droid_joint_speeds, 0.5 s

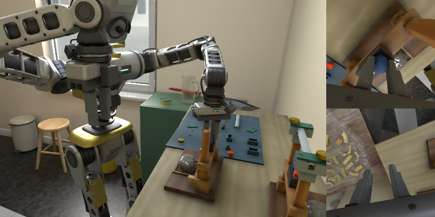R joints 139 61 -117 98 -66 103 -157, 402 -330 341, 0 0 -100, -20 98 0, 29. L joints 108 14 -113 79 -69 76 17, 491 45 172, 0 0 -100, -67 -74 0, 21. Torso joints 465. Base. Camera 791 -615 532, -57 75 -34, 79 61 2

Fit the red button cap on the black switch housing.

[0.00, 0.01, 0.00, 0.01, 0.00, 0.00, 0.01, 0.73, 0.02, 0.01, 0.01, 0.01, 0.01, 0.02, 0.00, 0.66, 0.002, 0.000, 0.000, 0.000]
